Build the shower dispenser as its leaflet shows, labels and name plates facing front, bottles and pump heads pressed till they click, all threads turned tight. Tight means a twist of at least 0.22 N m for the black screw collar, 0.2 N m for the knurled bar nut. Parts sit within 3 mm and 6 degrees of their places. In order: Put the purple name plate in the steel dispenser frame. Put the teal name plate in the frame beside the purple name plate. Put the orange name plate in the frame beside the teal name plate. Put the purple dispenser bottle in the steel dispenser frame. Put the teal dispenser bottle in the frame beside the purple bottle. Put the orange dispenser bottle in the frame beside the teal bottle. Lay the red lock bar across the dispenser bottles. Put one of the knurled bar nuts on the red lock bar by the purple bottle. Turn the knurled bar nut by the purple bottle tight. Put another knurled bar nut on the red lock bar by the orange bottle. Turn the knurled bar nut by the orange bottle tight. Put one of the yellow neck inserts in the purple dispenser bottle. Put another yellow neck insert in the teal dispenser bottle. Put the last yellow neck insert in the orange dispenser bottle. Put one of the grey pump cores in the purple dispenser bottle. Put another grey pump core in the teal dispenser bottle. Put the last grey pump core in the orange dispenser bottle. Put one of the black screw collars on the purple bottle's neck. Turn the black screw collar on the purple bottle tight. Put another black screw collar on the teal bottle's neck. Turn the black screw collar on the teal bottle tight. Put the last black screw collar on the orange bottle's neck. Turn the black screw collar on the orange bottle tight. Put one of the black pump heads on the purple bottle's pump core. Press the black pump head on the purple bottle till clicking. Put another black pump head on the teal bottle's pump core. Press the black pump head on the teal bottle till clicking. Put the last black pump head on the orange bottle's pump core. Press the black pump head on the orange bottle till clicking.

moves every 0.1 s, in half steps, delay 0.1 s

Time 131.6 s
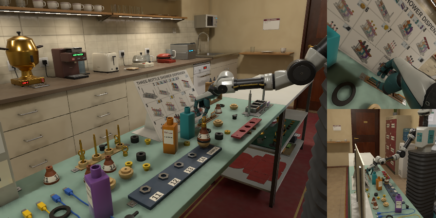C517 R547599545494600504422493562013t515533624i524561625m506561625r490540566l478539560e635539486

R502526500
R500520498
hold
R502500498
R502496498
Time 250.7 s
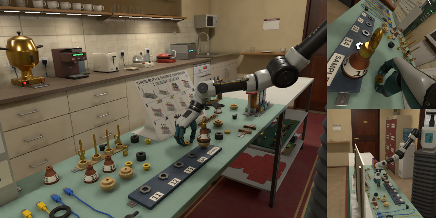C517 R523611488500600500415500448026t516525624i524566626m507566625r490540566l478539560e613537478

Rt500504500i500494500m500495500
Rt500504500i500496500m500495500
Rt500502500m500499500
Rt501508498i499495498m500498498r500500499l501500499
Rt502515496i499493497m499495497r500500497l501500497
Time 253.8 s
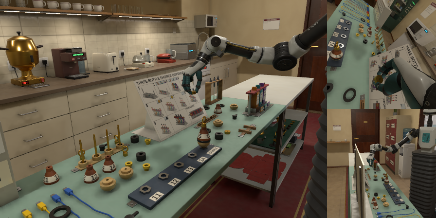C517 R539563534500600500405500469018t515528624i524562626m506561625r490542556l478541551e636526518

R503494495 B491461429
B490458424
B489455419
B489454417
B489455419
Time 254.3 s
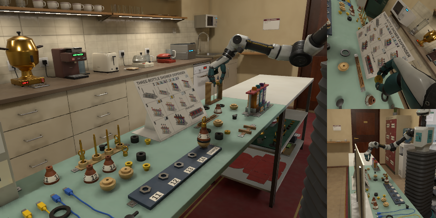C517 R583563585500600500400500496018t515528624i524562626m506561625r490542556l478541551e672526543

B490455420
B490457423
B491461430
B492465438
B494470447
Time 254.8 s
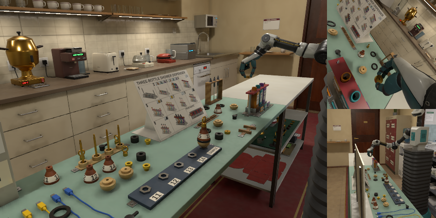C517 R638563622500600500402500522018t515528624i524562626m506561625r490542556l478541551e712526557

B495476456
B496482468
B498488479
hold
hold
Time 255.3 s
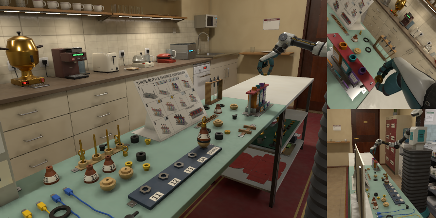C517 R662563632500600500405500532018t515528624i524562626m506561625r490542556l478541551e729526560

hold
hold
hold
hold
hold
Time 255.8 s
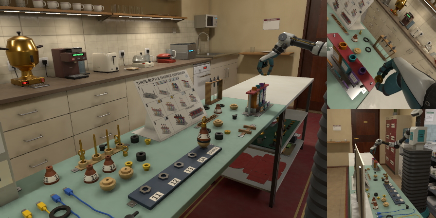C517 R661563631500600500405500532018t515528624i524562626m506561625r490542556l478541551e728526560

hold
Rt501513496r500501500
hold
hold
hold
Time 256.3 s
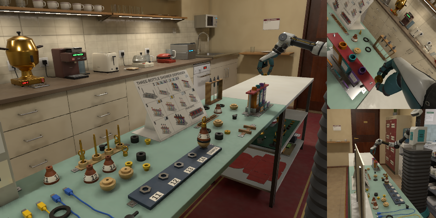C517 R661563631500600500405500532018t514528624i524562626m506561625r490543556l478541551e728526560

hold
hold
R504510497
R508526497
R506538497
R502536498
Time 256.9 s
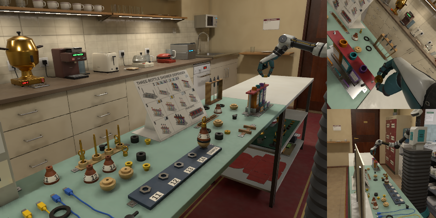C517 R662568631500600500405500532018t514528624i524562626m506561625r490543556l478541551e728527559

R499530496
R499522496
R502514498
R500510498
R500508498
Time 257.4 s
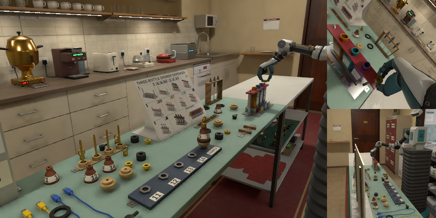C517 R662574631500600500405500532018t514528624i524562626m506561625r490543556l478541551e727529558

R499508496
R501506496
R501508496500506500500t503513497m500495498
R502506498500536500500t503514496i498490496m500494497
R502502498500568500500t503516496i498489497m500493497
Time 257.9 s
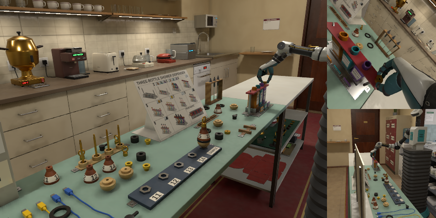C517 R662576632500600500408500540018t515529624i524562626m506561625r490543556l478541551e727531556

R501496496502572500500t502517495i498488496
R501496496502542500500
R501496496500514500500
hold
hold
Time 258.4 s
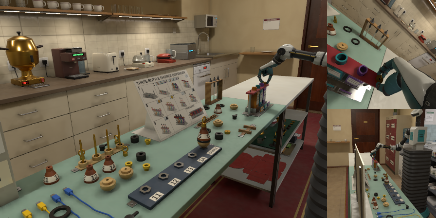C517 R662576631499600500426500567017t514529624i524562626m506561625r490543556l478541551e727535551

Rt503513496i498491497m500494497
Rt501505499i499496499m500498499
Rt500499500i500501500m500501500
Rt500497500i500503500m500503500
Rt500495500i500504500m500504500
R500496498t501490500i500511499m500512500r500500503l501498502
Rt501494500i500509499r500500504l501498505
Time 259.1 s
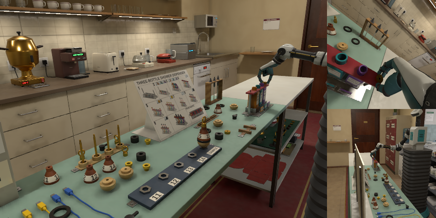C517 R662576631500600500426500567026t514525624i524567626m507566625r490543556l478541551e727535551

Ri500505500m500506500r500496505l500499504
R498498498500500498500r500498505l500499503
R493504505492500489500i500499500r500500503l500500502
R484508511483500481500r500501503
R471504507483500483500r500500502l501500502
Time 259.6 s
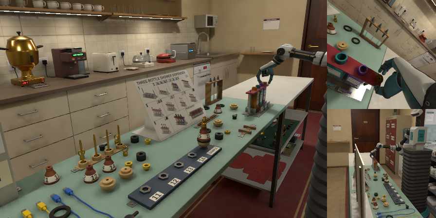C517 R662577632504600496426505567039t514520624i524573625m507574625r490541563l478539556e720534553

R463500496
R461498498t501502500r500499501l500500502
R461496512t503506500r500499501
R473494533t502509500
R489494546t500512500l500500501
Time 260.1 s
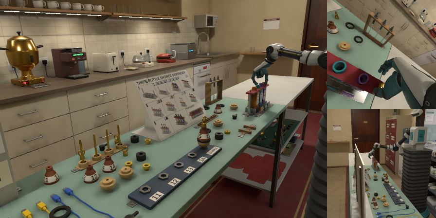C517 R653578634510599490426514566045t518513625i524573625m507574625r490540566l478539559e705531555

R519496540t496511499
R542496522t493506499
R548496494t497499500
R538494474t499496500
R520496458t500494501
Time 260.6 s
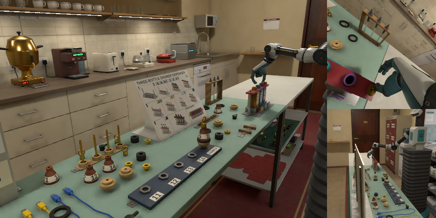C517 R659578640510599490427514566033t514525624i524573625m507574625r490540566l478539560e711530557

R499496456t501494501
R480496465t503494501
R466496477500500500500t505497500
R459496499t504500500
R462496516
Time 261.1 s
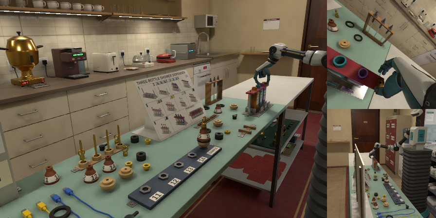C517 R657578632510599491426514566042t515516625i524573625m507574625r490540566l478539560e711533553

R475496534t501504500
R491496546t499507499
R518496538t496508499
R542496520t492506499
R550498494t494502500
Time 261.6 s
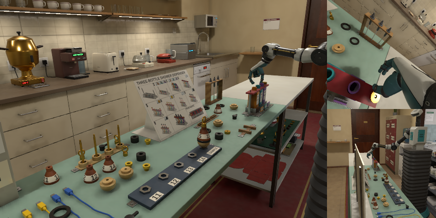C517 R654578640510599490426514566034t519524624i524573625m507574625r490540566l478539560e705528558

R543498475t494497500
R524498460t496493501
R503498455t499491501
R480496465t502493501
R466496477t504496501
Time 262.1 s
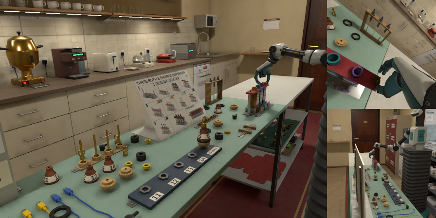C517 R661578634510599491426513566038t510520624i524573625m507574625r490540566l478539560e714533554

R461496498t504499500
R464496516t504503500
R475496534t503506500
R491496546t501510500
R519496540t497511499
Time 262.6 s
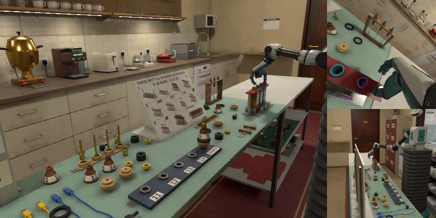C517 R652578636510599490426514566045t522513625i524573625m507574625r490540566l478539560e704530556

R542496524t492510499
R552498498t490505499
R545498476t491499500
R526498461t494494501
R505498455t498491501
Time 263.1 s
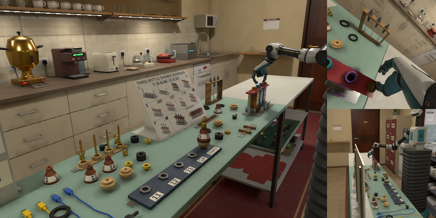C517 R660578638510599491426514566029t512529623i524573625m507574625r490540566l478539560e713531556

R482496462t501492501
R466498475t504494501
R459496497t505498501
R462496516t506502500
R474496537t505506500
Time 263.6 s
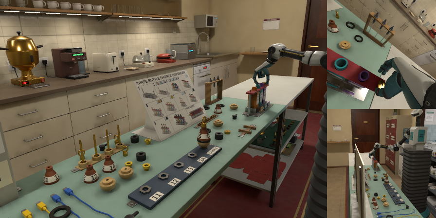C517 R655578632510599491426514566046t512512625i524573625m507574625r490540566l478539560e708533554

R490496548t502510499
R517494540t497512499
R542496524t493511499
R553498500t491506499
R547498476t492500500
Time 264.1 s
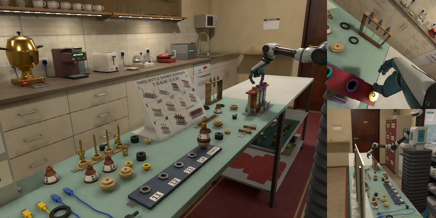C517 R656578640510599491427514567031t519528623i524573625m507574625r490540566l478539560e707529558

R526498459t494494501
R505498455t498491502
R482496462t501490502
R466496475t505493501
R459496495t507497501
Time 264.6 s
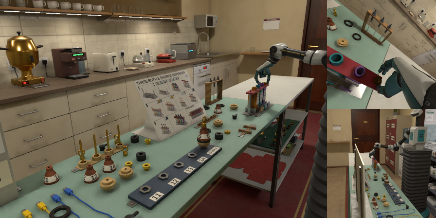C517 R658578632510599491426514566042t508516624i524573625m507574625r490540566l478539560e713534553

R460496515t508501500
R473496535t506506500
R490496548t503509499
R519496540t498511499
R542496522t494508499
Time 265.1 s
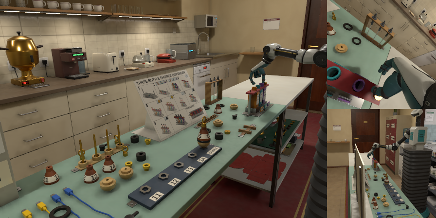C517 R652578638510599490426514566040t522518624i524573625m507574625r490540566l478539560e703528557

R550498496t494504500
R545496476t493498501
R526498461t495493501
R505498455t498490502
R482498462t502490501
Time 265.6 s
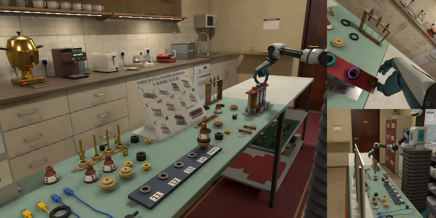C517 R661578635510599491426513566034t509524624i524573625m507574625r490540566l478539560e714532555

R466498475t505493501
R459496495t506497501
R462496516t505501500
R473496535t504506500
R491496546t501507499
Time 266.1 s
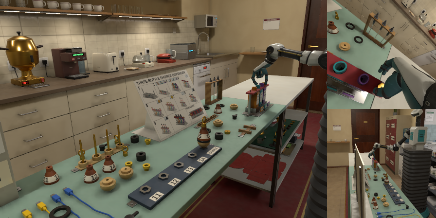C517 R653578634510599491426514566046t518512625i524573625m507574625r490540566l478539560e706531555

R519496540t497510499
R544496521t493507499
R552496494t493503500
R543496475t494498500
R524498460t495493501
